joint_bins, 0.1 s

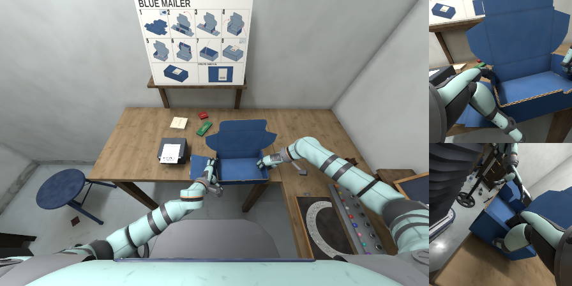R joints 23 50 -38 89 112 -70 -51, 393 -225 35, 1 7 -100, 8 99 7, 3, tips 13 33 103, 17 48 104, 4 50 105. L joints 7 18 -53 104 -12 -52 109, 368 -24 40, 24 -60 -76, -97 -19 -17, 81, tips 13 28 92, 19 -106 93, 2 -108 93. Torso joints 358. Base. Head 0 52. Camera 81 -1 660, 59 0 -81, 0 -100 0

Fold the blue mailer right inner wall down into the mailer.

128 128 128 128 128 128 128 0 128 128 128 128 128 128 128 128 128 128 128 128 132 131 124 126 255 128 128 128 128 128 128 128 128 128 128 128 128 128 128 128
